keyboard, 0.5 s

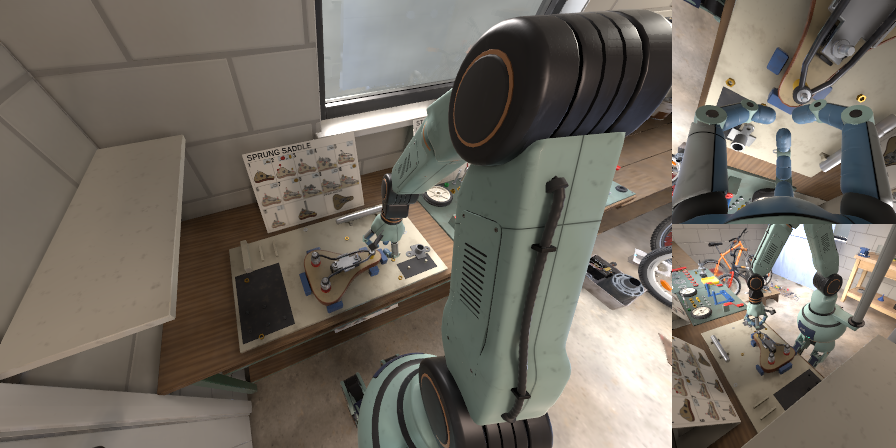R 149 609 398, -1 100 0, -42 0 91, 22, tips 0 -19 132, 16 9 132, -17 9 132. Base. Head -22 51. Camera 709, 0 77 63, 100 0 0

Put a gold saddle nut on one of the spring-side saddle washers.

> d43 f15 w4 q44 x1
